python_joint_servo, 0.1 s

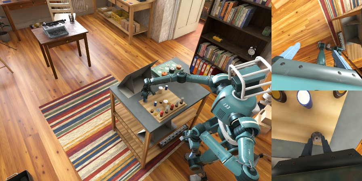R joints 78 25 -83 37 -97 82 40, 627 -301 37, 0 1 -100, 48 88 1, 30. L joints 112 67 -101 123 -78 93 -124, 366 271 208, 0 0 -100, 0 -100 0, 110. Torso joints 354. Base. Camera 770 847 1282, -3 -71 -70, -100 -1 5
right.servo_j([1.354, 0.442, -1.452, 0.648, -1.698, 1.428, 0.705])
right.gripper.move(0.030)
left.servo_j([1.950, 1.164, -1.770, 2.146, -1.365, 1.623, -2.171])
left.gripper.move(0.110)
torso.move(0.354)
base.move(0.000, 0.000, 0.000)

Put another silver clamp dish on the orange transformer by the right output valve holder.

right.servo_j([1.339, 0.439, -1.457, 0.646, -1.706, 1.406, 0.708])
